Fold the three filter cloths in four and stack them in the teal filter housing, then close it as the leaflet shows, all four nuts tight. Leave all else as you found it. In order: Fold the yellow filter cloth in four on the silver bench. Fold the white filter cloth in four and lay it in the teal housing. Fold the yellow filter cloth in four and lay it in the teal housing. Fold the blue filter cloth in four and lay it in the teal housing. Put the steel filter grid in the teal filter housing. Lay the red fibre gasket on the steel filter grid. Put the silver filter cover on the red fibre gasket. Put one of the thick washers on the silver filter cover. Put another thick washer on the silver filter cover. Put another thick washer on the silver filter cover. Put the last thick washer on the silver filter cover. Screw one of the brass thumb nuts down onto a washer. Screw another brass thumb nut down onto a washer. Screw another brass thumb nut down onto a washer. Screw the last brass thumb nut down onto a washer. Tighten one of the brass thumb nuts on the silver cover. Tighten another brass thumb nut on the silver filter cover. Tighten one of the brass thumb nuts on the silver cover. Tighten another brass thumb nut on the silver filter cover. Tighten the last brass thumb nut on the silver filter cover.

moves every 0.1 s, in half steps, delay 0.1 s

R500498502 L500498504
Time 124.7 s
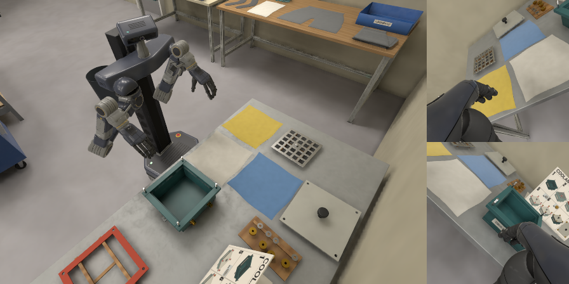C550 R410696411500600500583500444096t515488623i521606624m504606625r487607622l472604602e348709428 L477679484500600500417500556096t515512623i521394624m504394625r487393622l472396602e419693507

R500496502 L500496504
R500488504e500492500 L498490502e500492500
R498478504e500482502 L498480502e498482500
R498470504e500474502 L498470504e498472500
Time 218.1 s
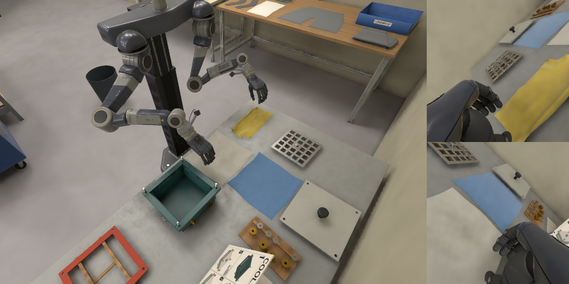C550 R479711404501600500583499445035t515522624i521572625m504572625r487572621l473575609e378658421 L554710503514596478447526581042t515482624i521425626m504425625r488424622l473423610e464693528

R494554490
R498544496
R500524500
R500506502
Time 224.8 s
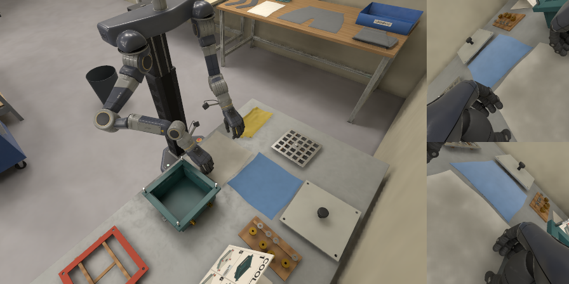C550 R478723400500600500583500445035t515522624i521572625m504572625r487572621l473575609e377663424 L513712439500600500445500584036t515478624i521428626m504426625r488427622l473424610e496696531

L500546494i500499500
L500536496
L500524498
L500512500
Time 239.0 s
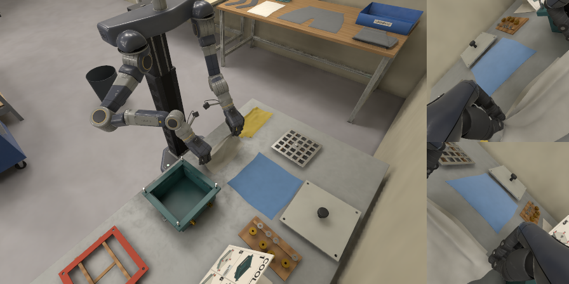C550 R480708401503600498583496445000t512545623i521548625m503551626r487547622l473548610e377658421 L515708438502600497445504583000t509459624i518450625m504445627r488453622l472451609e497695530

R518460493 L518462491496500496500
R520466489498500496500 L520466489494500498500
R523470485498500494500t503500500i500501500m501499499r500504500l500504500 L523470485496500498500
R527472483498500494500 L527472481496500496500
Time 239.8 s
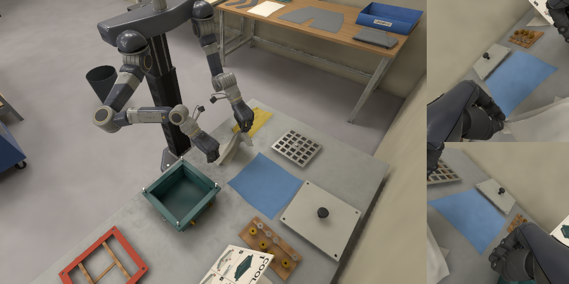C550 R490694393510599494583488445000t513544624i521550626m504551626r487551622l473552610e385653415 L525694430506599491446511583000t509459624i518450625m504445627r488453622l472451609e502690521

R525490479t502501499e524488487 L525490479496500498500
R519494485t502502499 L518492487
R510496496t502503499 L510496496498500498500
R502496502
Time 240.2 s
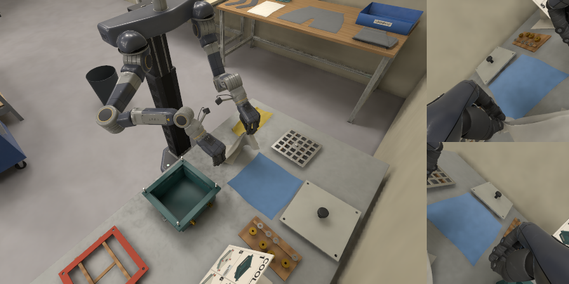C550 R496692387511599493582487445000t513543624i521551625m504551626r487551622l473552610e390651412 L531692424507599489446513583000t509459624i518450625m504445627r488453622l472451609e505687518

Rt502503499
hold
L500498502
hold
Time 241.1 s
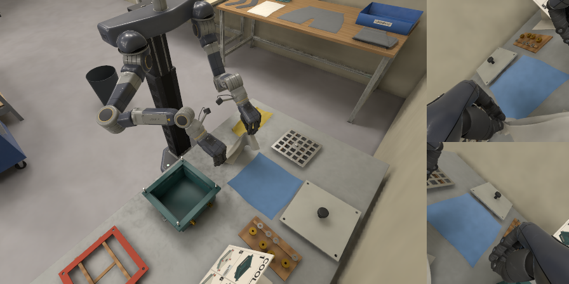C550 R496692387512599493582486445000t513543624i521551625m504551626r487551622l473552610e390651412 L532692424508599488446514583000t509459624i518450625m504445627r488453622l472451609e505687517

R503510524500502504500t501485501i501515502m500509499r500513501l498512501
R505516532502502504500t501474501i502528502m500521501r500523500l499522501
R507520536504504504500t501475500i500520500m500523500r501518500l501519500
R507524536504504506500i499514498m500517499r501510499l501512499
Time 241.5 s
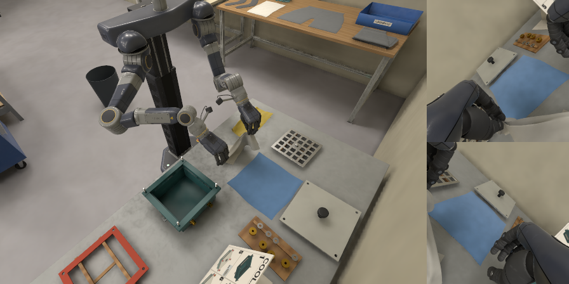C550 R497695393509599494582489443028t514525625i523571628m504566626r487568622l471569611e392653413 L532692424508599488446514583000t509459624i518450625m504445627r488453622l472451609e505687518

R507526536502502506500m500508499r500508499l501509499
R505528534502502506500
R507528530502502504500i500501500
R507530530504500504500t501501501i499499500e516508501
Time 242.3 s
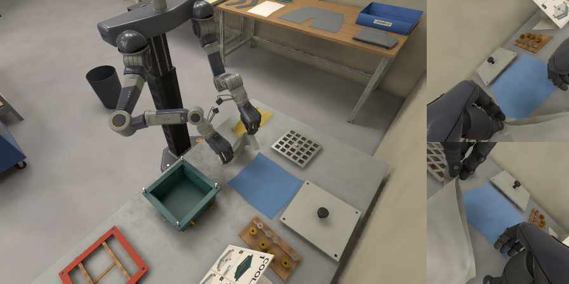C550 R500709405502600499581498441047t515516625i521578625m504578625r488579621l472581610e398659414 L532692424508599489446514583000t509459624i518450625m504445627r488453622l472451609e505687518

R505524516
R502516510
R500508506
hold
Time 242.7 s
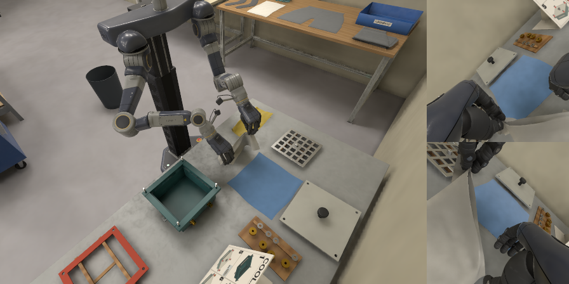C550 R501714407500600500581499441047t515516625i521578625m504578625r488579621l472581610e401661415 L532692424508599489446514583000t509459624i518450625m504445627r488453622l472451609e505687518

hold
hold
R502502504500502500500
R504506506500506500500
R506510508500508500500
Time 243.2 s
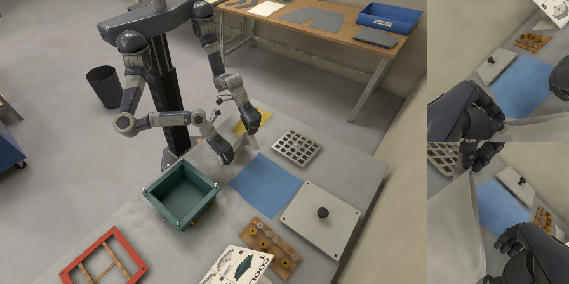C550 R501715408500600500580500440047t515516625i521578625m504578625r488579621l472581610e401662415 L532692424508599488446514583000t509459624i518450625m504445627r488453622l472451609e505687518

R506516508500510500500
R506520508500510500500e518510503
R506522508500510502500
R504522506498508500500
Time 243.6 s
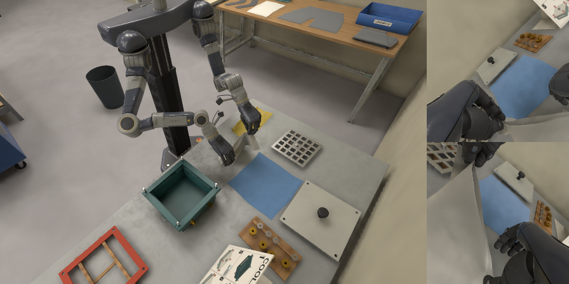C550 R503719409500600500576500435047t515516625i521578625m504578625r488579621l472581610e403665416 L532692424508599488446514583000t509459624i518450625m504445627r488453622l472451609e505687518

R504524506498506500500
R500522504500504500500
R500518504500504500500
R500514502
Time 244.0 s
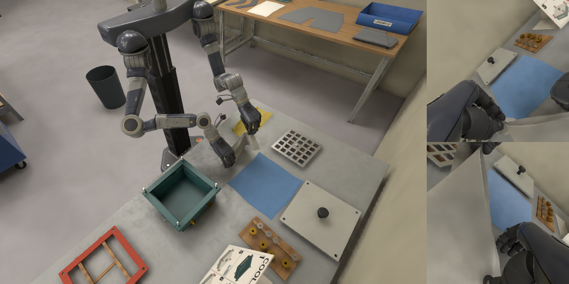C550 R504724409500600500573500431047t515516625i521578625m504578625r488579621l472581610e405668418 L532692424508599488446514583000t509459624i518450625m504445627r488453622l472451609e505687517

R500512504
hold
hold
hold
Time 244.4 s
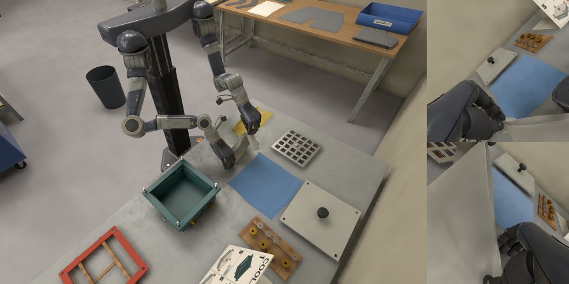C550 R504726409500600500572500431047t515516625i521578625m504578625r488579621l472581610e406669419 L532692424508599488446514583000t509459624i518450625m504445627r488453622l472451609e505687517

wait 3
Rt500505500i500495500m500495500r500495500l500497500
hold
Rt500505500i500495500m500495500r500495500
Rt500505500i500495500m500495500r500495500l500497500
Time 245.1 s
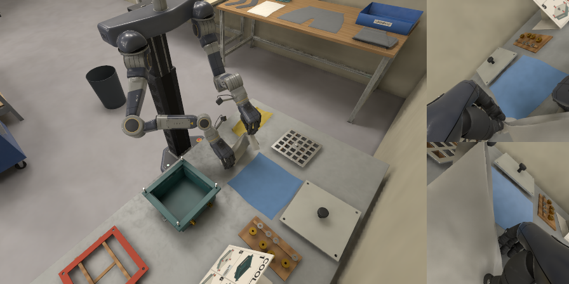C550 R504726409500600500572500431040t515519625i521574625m504574625r488575621l472579610e406669419 L532692424508599488446514583000t509459624i518450625m504445627r488453622l472451609e505687518

Rt500505500i500495500m500495500r500495500
Rt500505500i500495500m500495500r500495500l500497500
Rt499506500i500495500m500495500r500495500l500497500
Rt499505500i501495500m500495500r500495500l500497500
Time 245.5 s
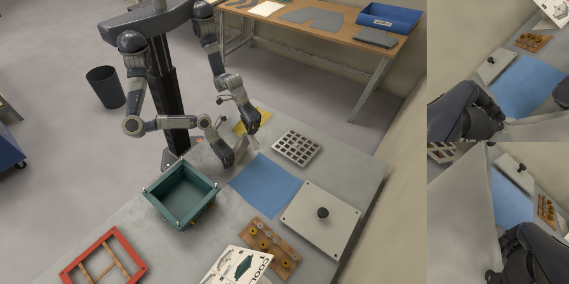C550 R504726409500600500572500431029t516525625i520568625m504568625r488569621l472576610e406669419 L532692424508599488446514583000t509459624i518450625m504445627r488453622l472451609e505687518

Rt500506500i501495500m500495500r500495500l500496500
Rt500505500i500495500m500495500r500495500l500496500
Rt500506500i500495500m500495500r500495500l500496500
Rt500506500i500495500m500495500r500495500l500495500
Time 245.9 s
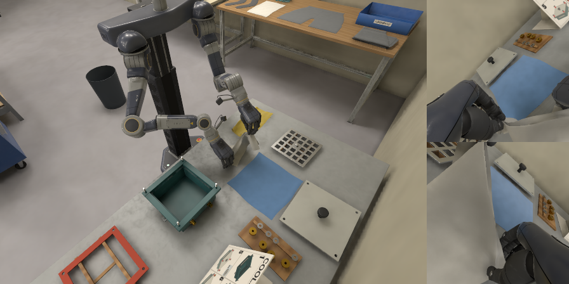C550 R504726409500600500572500431017t515531625i521563626m504563625r488564621l472572610e406669419 L532692424508599488446514583000t509459624i518450625m504445627r488453622l472451609e505687518

Rt500506500i500494500m500495500r500495500l500495500
Rt500506500i500494500m500494500r500495500l500494499
Rt500507500i500494500m500494500r500495500l500494499
Rt500508499i500493499m500494499r500495500l500494500
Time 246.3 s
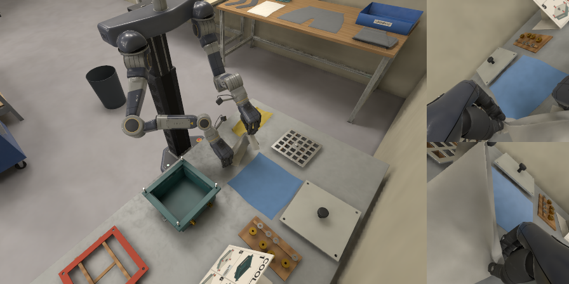C550 R504726409500600500572500431004t515537625i521556626m504556626r488557622l472565609e406669419 L532692424508599488446514583000t509459624i518450625m504445627r488453622l472451609e505687518

Rt500507499i500493499m500494500r500495500l500495500
Rt500506499i500493498m500494499r500495500l501495500
Rt500510496m500497498r500495500l501490500
Rt501520493i498489496m501495497
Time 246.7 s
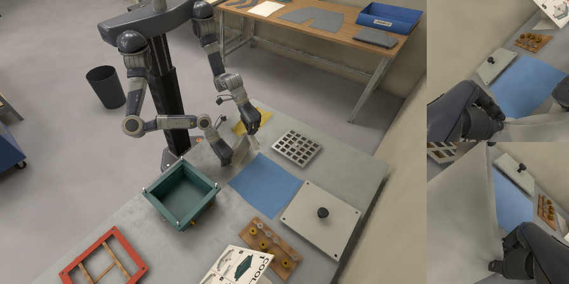C550 R504726409500600500572500431000t515539626i522553626m504551627r488551622l472559609e406669419 L532692424508599488446514583000t509459624i518450625m504445627r488453622l472451609e505687518

Rt502530489i497484494m501491496
Rm501491496
Rl500499500
Ri500483493
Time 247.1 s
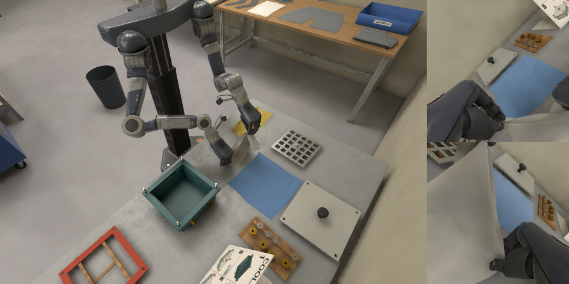C550 R504726409500600500572500431000t514541626i520553626m504551627r488547622l473549609e406669419 L532692424508599488446514583000t509459624i518450625m504445627r488453622l472451609e505687518

hold
hold
hold
hold
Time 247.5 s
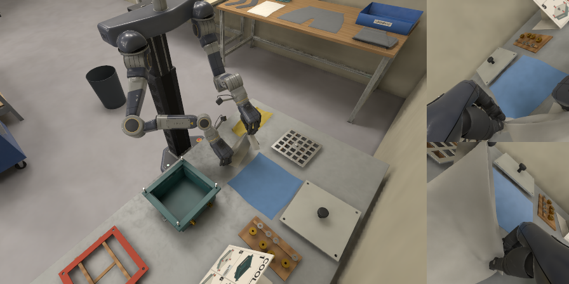C550 R504726409500600500572500431000t515542626i523552626m504552627r488547622l473549609e406669419 L532692424508599488446514583000t509459624i518450625m504445627r488453622l472451609e505687518

hold
R496494496
R494488490500498498500
R491482484498496498500
R487476480498496498500e484480489
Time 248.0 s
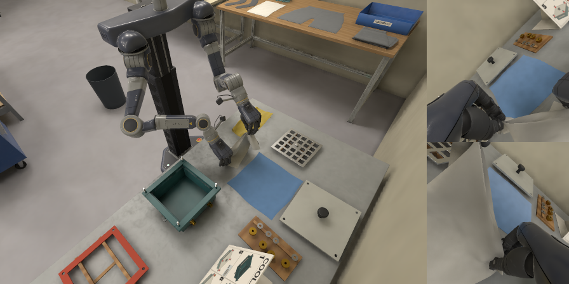C550 R503724407501600500573499432000t515542626i524552626m504552627r488547622l473549609e405668419 L532692424508599488446514583000t509459624i518450625m504445627r488453622l472451609e505687518

R487472476498494498500
R487468474498494498500
R487466476498494496500
R489464476498494496500
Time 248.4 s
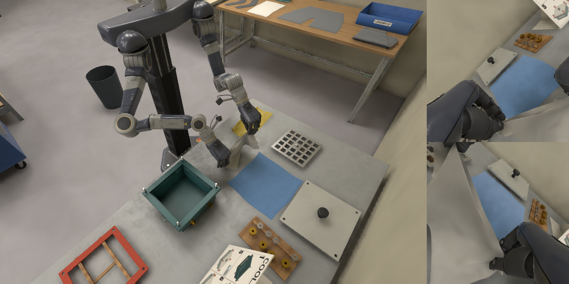C550 R500718402502600498576497435000t515542626i524552626m504552627r488547622l473549609e400664417 L532692424508599488446514583000t509459624i518450625m504445627r488453622l472451609e505687518

R491464478498494498500
R491464478496494498500
R493462480496494496500e486474491
R493462480498494496500 L500498504
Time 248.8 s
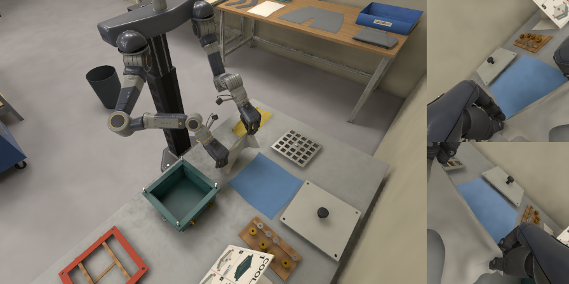C550 R498710397505600496579494439000t515542626i524552626m504552627r488547622l473549609e396660415 L531692424508599488446514583000t509459624i518450625m504445627r488453622l472451609e505687518

R493460480498494496500
R495460482498494496500
R495458482498496496500
R495458484496496498500
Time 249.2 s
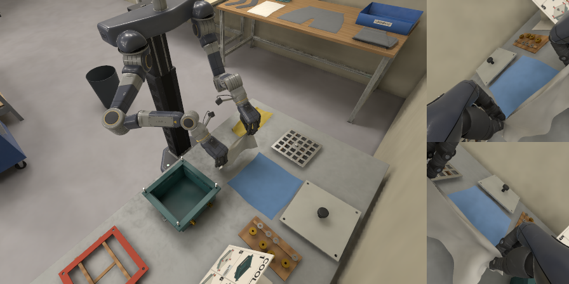C550 R498702393508600495581490443000t515542626i524552626m504552627r488547622l473549609e393655413 L531692424508599488446514583000t509459624i518450625m504445627r488453622l472451609e505687518

R497460486496498496500e496476492
R500466488498498496500
R500474492498498496500
R500480494
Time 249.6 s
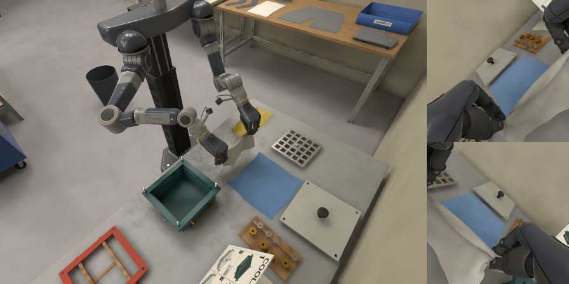C550 R498694390511599493583487445000t515542626i524552626m504552627r488547622l473549609e392650412 L531692424508599488446514583000t509459624i518450625m504445627r488453622l472451609e505687518

R498488496
R498494498
hold
hold
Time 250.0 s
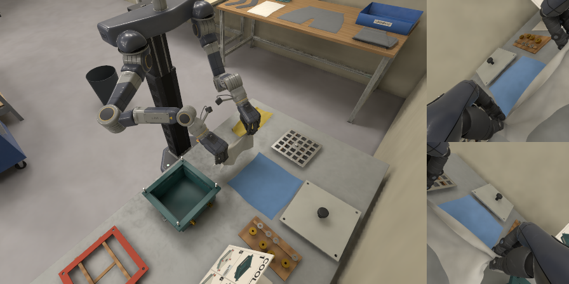C550 R498692389512599492583486445000t515542626i524552626m504552627r488547622l473549609e392649412 L531692424508599488446514583000t509459624i518450625m504445627r488453622l472451609e505687518

hold
hold
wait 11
R496508500 L502508506
R496518502 L502518506
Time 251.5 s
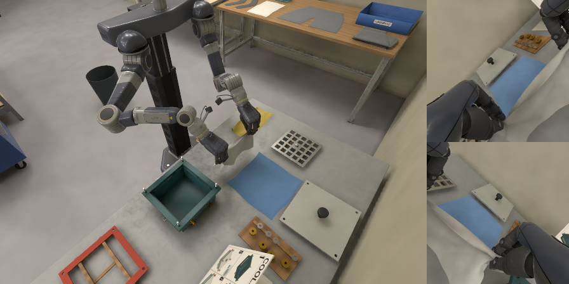C550 R498692389512599492583486445000t515542626i524552626m504552627r488547622l473549609e392649412 L531692424508599488446514583000t509459624i518450625m504445627r488453622l472451609e505687518

R496526502 L500528506
R496530504498502498500 L498532506498500498500
R492532506498502496500 L494532510
R486530511498500496500 L491530514496500498500
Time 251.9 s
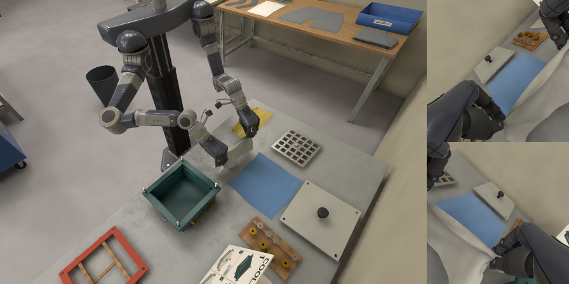C550 R498698390512599492582485445000t515542626i524552626m504552627r488547622l473549609e391653413 L530699424508599488446515583000t509459624i518450625m504445627r488453622l472451609e503689520

R479526519496500494500 L483526521494500496500
R471522527496500494500e465528525 L475522529494500494500
R467520531496500494500e461528530 L471520535494500494500
R467520531496500492500e461530534 L469520535494500496500
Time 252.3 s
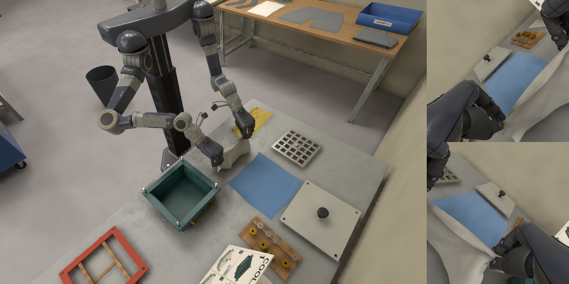C550 R493704394516598489582480446000t515542626i524552626m504552627r488547622l473549609e386659418 L526704428511598483447520582000t509459624i518450625m504445627r488453622l472451609e500693527

R471522529496500492500 L473522533494500496500
R473526525496502494500 L475526529494500494500
R473528523496502494500 L477528527494500494500
R473528523496500494500 L477528527494500496500
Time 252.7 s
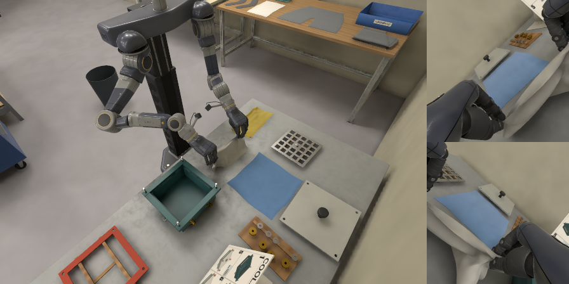C550 R488709400521597486580474446000t515542626i524552626m504552627r488547622l473549609e378666426 L520709434514597479447526581000t509459624i518450625m504445627r488453622l472451609e494698537

R475528525496500494500 L477528527494500496500
R475528525496500494500 L477528529494498494500
R473526525496500494500 L477528529494498494500
R471524525496500494500 L477524529494500496500
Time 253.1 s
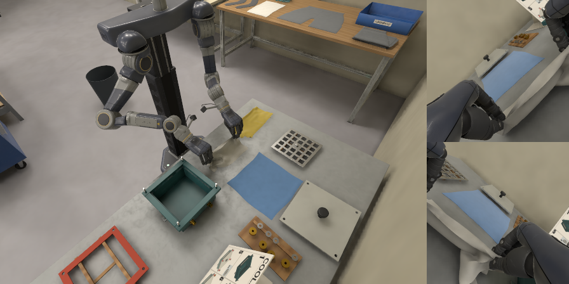C550 R482715405526595483579469447000t515542626i524552626m504552627r488547622l473549609e371673437 L515715439517595474448531579000t509459624i518450625m504445627r488453622l472451609e490701546

R471522527496500494500 L475522529494500496500
R471522527496500494500 L475524531494500494500
R471522527496500494500e472502547 L473524531494500494500
R471520527496500494500e472494539 L473520531494500496500
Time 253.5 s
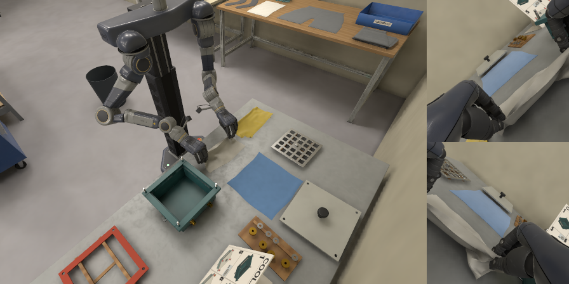C550 R477720410530593479577463448000t515542626i524552626m504552627r488547622l473549609e365677449 L509720444520593469449537578000t509459624i518450625m504445627r488453622l472451609e485701556

R473518525496500494500e473490531 L477518529494500496500
R477516523498500494500e475484515 L479516525496500496500
R481512519498500496500e480478499 L483512521496500496500
R484508513498500496500e484478491 L489510516
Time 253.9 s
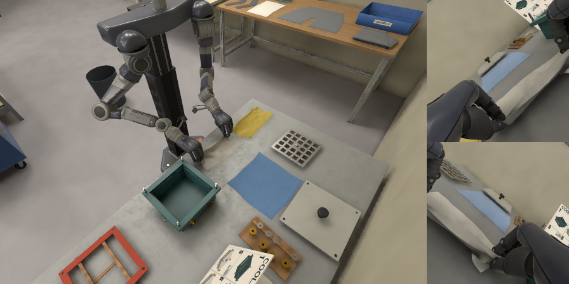C550 R472724415534591477576459450000t515542626i524552626m504552627r488547622l473549609e359676456 L504724449522591466450541576000t509459624i518450625m504445627r488453622l472451609e482701564

R492504508 L494506510
hold
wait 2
R498494502t502522491i496488495m500493496r500503500l499503500 L502496506t508480492i502511496m500508496r499498500l499497500
R498490502t501503498i498502500m500506499r500509501l497513502e497486484 L500492506t507497498i503497500m500495498r499492500l498490501
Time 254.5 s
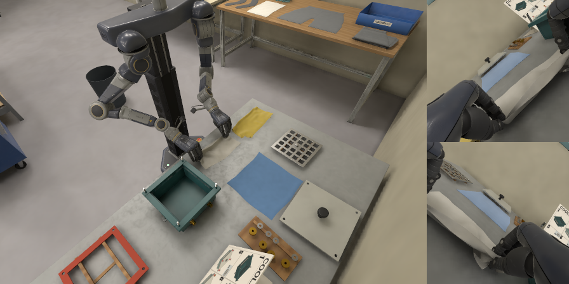C550 R470724416536590476575457450000t515542626i524552626m504552627r488547622l473549609e357673455 L503725450523591465451542576000t509459624i518450625m504445627r488453622l472451609e481701567

R496486504t501481500i499520501m500523501r499525501l499526501e495482480 L498488506t506517500i502481502m500484499r499475501l498478501
R494484504t501474499i500524499m501524499r499529501l501526500e493480482 L496484506t505524500i501473500m500479499r500473500l500476500
R496480506502500502500t501474499i498522499m500518499r500520499l502517498e495478478 L496480506t503525500i500476499m500482500
R498478506t500487498i499511498l502508498e497476472 L496476506t501513500i500488499r501491499l501490499
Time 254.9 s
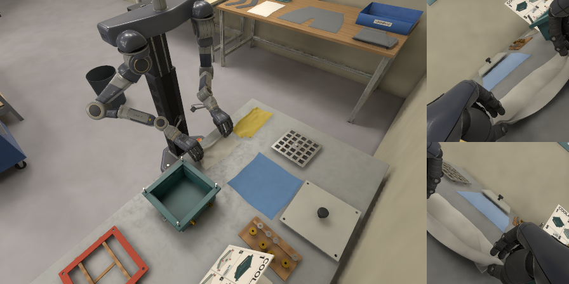C550 R470722416535590476575457450015t515535625i522562627m504566627r487564623l470568611e356670452 L503723451523591465450542576014t514467624i521439627m504435626r486436623l470436611e481700567

R498478506502500502500t500496499i499503499r501502499e499474468 L498476506502500502500t500504500l502494499
R498476504502500504500e499472468 L498476504504500504500
R498476502504500506500e503468464 L500476502506500504500
R498476502504500508500e504464460 L500476504508500504500
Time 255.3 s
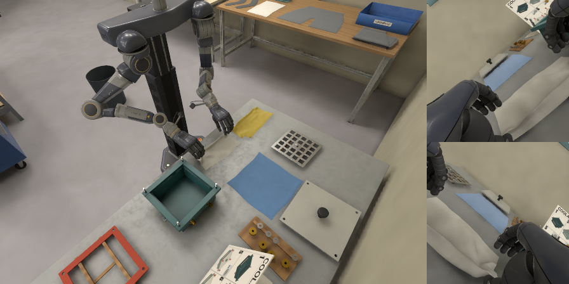C550 R469717417533592478576460449047t515516624i521578625m504578626r488578622l473580609e355664446 L502717452522592466450540577048t515485624i521422626m504422626r487422622l472420609e481701566

R498476500504500508500e508458456 L500476504508500506500
R498476500504500510500e510454452 L500476504508500508500
R498476502506500510500 L502478506510500506500
R500480502506500510500 L504480504510500506500
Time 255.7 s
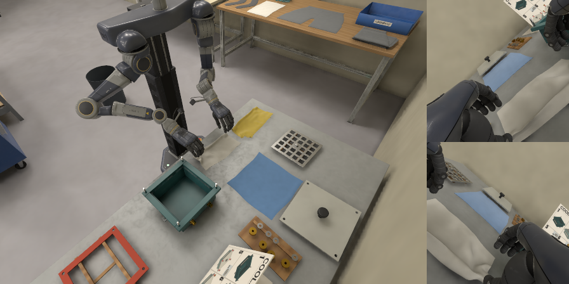C550 R468712417527594481578467448047t515516624i521578625m504578626r488578622l473580609e357655436 L502713452518594472448533579048t515484624i521422626m504422626r487422622l473420609e483701561

R500484500504500508500 L502482502506500506500
R500486500502500506500 L502488504504500504500
hold
hold
